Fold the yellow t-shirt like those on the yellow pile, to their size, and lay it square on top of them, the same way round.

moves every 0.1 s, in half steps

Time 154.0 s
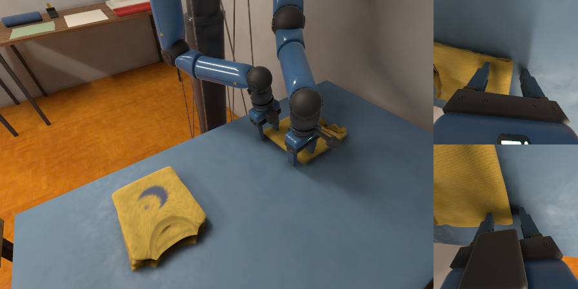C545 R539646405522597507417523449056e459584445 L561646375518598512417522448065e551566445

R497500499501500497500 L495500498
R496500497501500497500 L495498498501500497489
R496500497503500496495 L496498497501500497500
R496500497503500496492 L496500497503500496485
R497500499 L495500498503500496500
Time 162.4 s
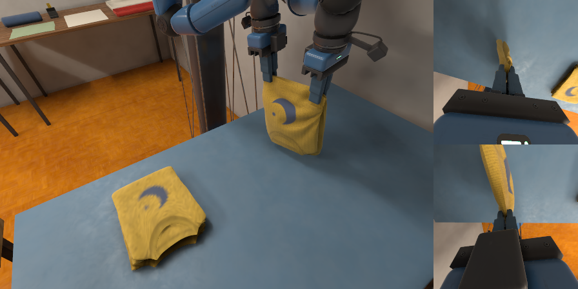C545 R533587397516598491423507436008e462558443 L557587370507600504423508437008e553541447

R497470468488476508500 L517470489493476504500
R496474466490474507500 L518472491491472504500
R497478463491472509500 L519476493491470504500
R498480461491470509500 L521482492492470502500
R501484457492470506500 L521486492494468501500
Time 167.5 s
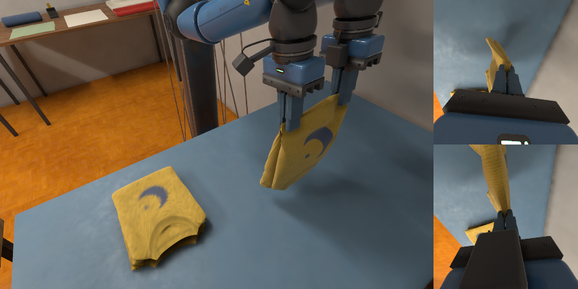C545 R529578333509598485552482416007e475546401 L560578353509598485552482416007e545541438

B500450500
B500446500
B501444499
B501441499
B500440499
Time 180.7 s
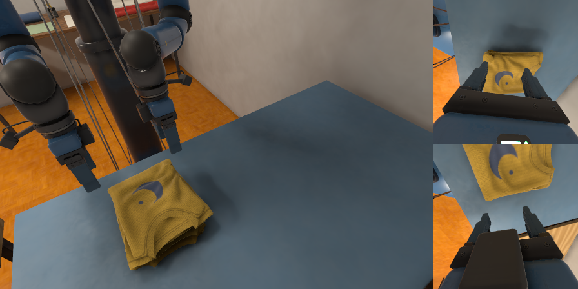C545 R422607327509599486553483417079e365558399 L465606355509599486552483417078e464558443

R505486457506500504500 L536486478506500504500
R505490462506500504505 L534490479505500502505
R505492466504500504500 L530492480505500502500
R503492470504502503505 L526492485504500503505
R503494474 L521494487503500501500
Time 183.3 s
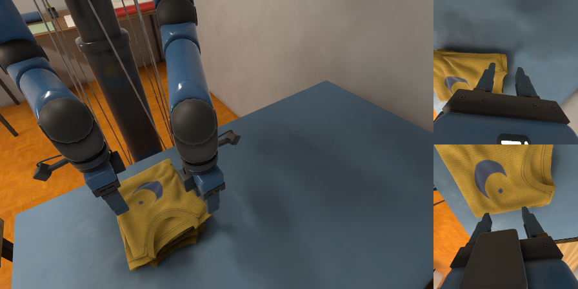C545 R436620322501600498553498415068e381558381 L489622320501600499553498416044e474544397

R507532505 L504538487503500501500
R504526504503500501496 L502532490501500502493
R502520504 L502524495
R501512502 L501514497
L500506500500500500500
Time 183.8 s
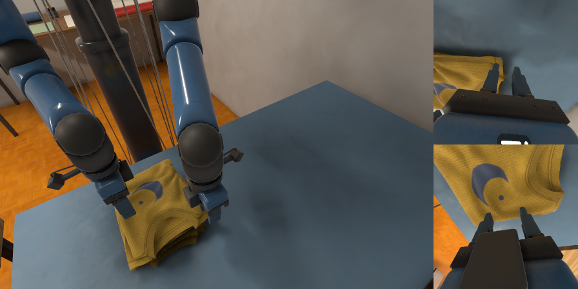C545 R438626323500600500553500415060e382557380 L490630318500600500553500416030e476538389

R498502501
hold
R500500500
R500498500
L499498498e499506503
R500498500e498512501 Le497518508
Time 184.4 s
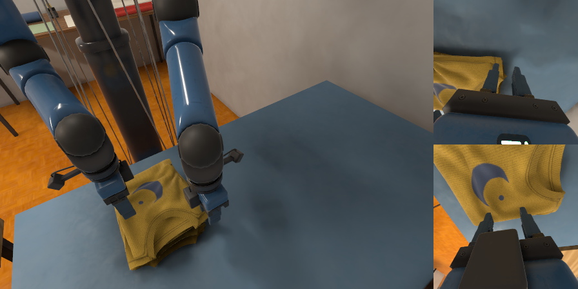C545 R437627323501600500553500415060e382558380 L490631318500600500553500416030e476538388

Re498522501 Le497532513
Re499528503 Le497542517
Re499534503 L500498500e497548517
Re498536501 Le497548517
Re500538500 Le497548513
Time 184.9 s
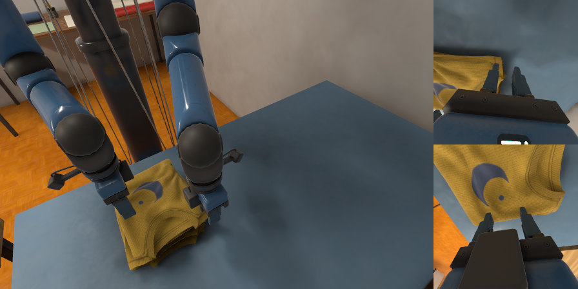C545 R437626323501600500553500415060e382566380 L489630318500600500553500416030e475549393

Re500538500 Le498546510
Re502534499 Le497540508
Re502528499 L500500500e498532505
R500500500e502522499 Le499524503
Re502514499
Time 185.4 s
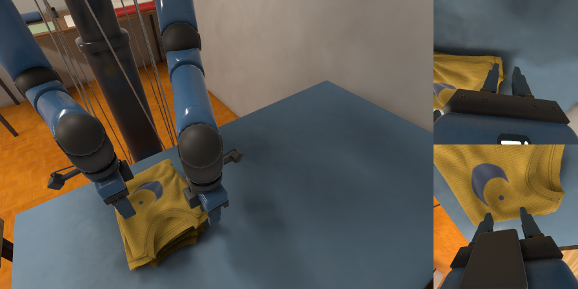C545 R437626323501600500553500415060e382574380 L489631317500600500554500416030e474559395

hold
hold
hold
hold
R500504500 L500502500
R500506500 L500506500
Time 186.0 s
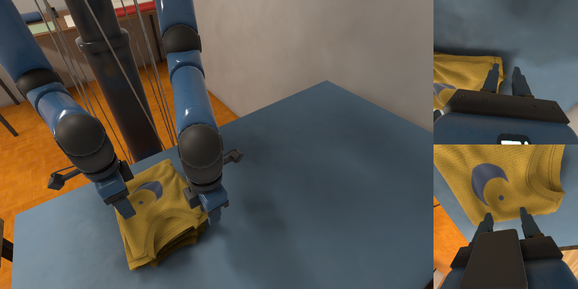C545 R437627323501600500553500415060e382575380 L489631318500600500554500416030e474560395

R500510500 L500510500
R500514500 L500512500
R501518502 L500514500
R499520503 L500516500
R500520500 L500516500
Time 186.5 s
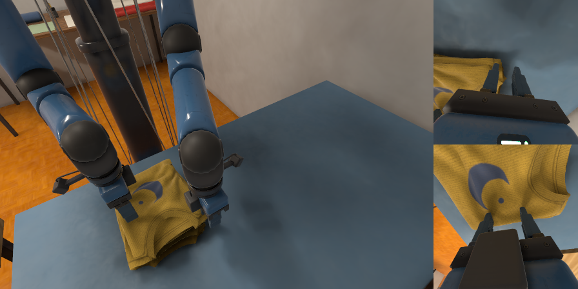C545 R438631323501600500553500415060e382575380 L490634317500600500553500416030e474559394

R500520500 L500516500
R500518500 L499514498
R500516500 L499512498
R500512500 L502508499
R500506500 L500508500
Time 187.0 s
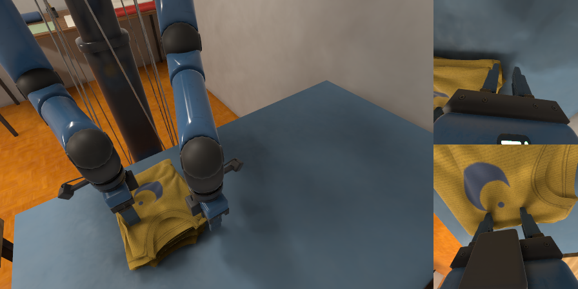C545 R438635323501600500553500415060e382575380 L490637317500600500553500415031e475558393

L500508500
hold
R500504500
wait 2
L500506500
L499502498
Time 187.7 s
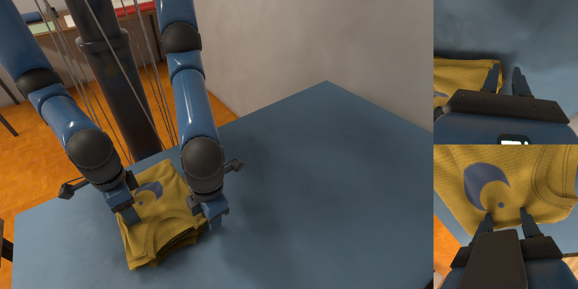C545 R438636323501600500553500415060e382575380 L490637317499600500553501415031e475558392

R499502498 L496502497
L495504494
L494502492
L491502491
L491504491
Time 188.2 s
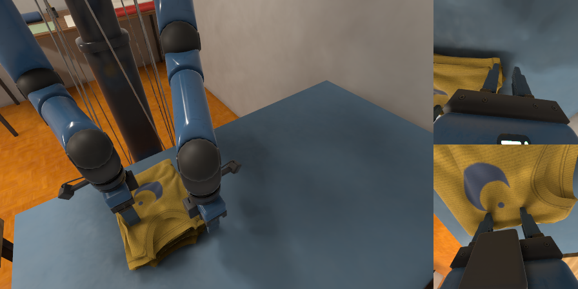C545 R438636323501600500553500415060e382575380 L488637316500600501553501415030e474557391

R500502500 L493502490
L494502492
L492504493
L491502491
L491502491
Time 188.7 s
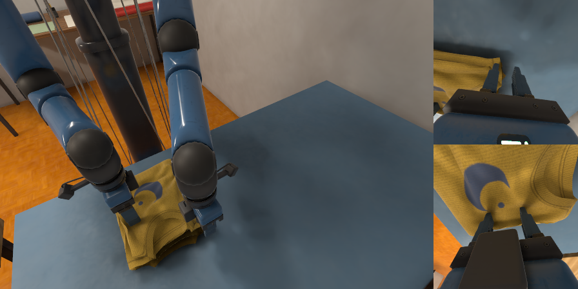C545 R438636323501600500553500415060e382575380 L486637314500600500553500415030e474555389

L491504491
L491504491
L492502493
L494502492
hold
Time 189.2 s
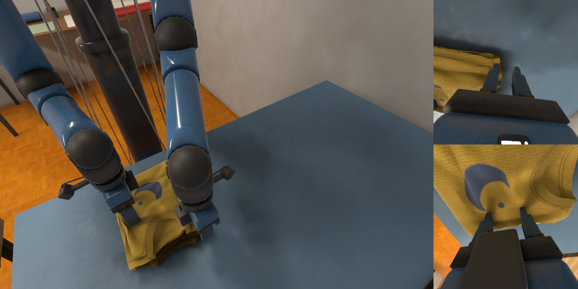C545 R438636323501600500553500415060e382575380 L485637311500600500553500415030e473553386

hold
hold
L497496499
L498488501
L500478500
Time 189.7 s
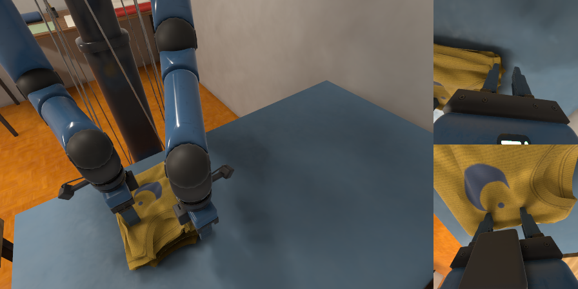C545 R438636323501600500553500415060e382575380 L484636311500600500553500415030e473554387

L502470499
L502474499
R498500501 L501480502500500500507
R498494501 L501484502
R500484500 L500486500500500500514
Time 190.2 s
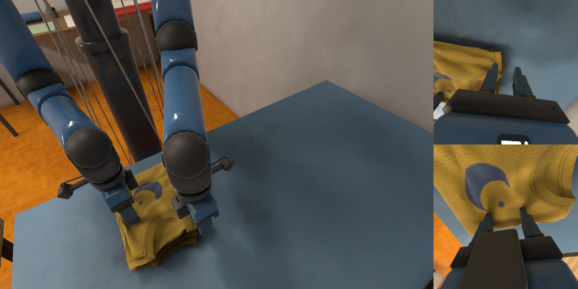C545 R437634323501600500553500415060e382575380 L484629312500600500553500415041e473556389

R500474500 L501480502499500498500
R500468500 L501472506497500499507
R500470500 L499466512497500499500
R499470498497500499506 L499460516496500497507
R492454484491500496500 L498456523496500497500
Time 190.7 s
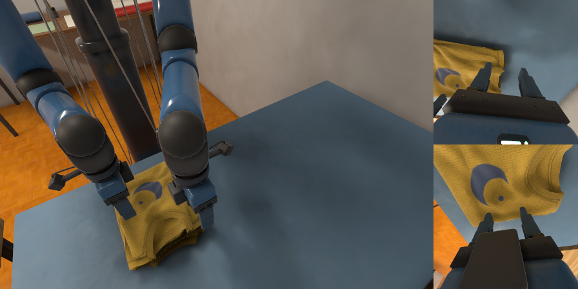C545 R437626322501600498553498415060e381575380 L484620314502600497553497416058e472560394

R485434470484500490511 L496454529496500497507
R482426464483500488500 L493452535496500497500
R483432466484500490506 L490454543496500497507
R486442471485500492500 L488456548496500497500
R487448475485500492506 L488458553498500496507
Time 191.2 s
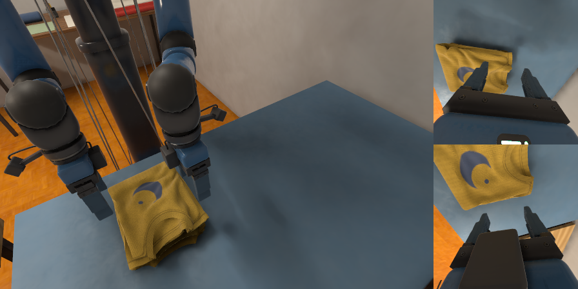C545 R433608313511598483552480417083e379575382 L482607325504600493553492416078e470566406

R489454479487500493500 L487462554498500496500
R490462480490500494505 L487468554497500499507
R494470483493500495500 L489474550497500499500
R496476488494500496506 L490478543499500498508
R496484493 L491484531
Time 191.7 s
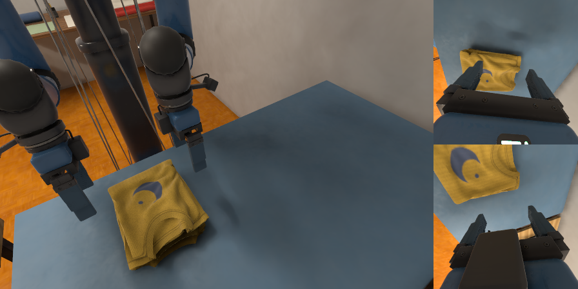C545 R431600309516596476551471419094e378575382 L479600338506599490553488416094e468571417

R497490495497500499500 L495492521500500500500
L497496508
L499498503
hold
hold
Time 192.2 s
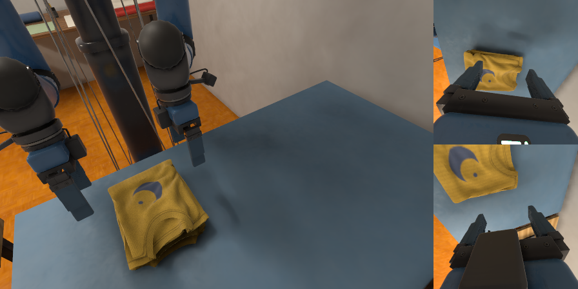C545 R431598309516595475551470419094e378575382 L479599340506599490553488416094e467572419

hold
hold
hold
hold
hold
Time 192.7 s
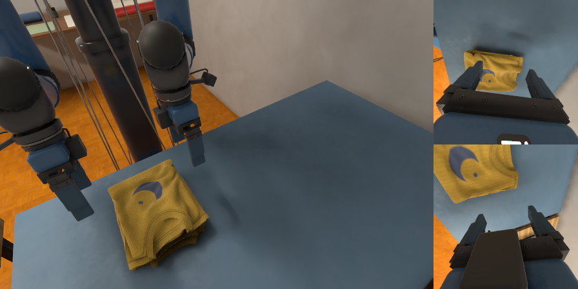C545 R431598309516595475551470419094e378575382 L479599340506599490553489416094e467572419

done
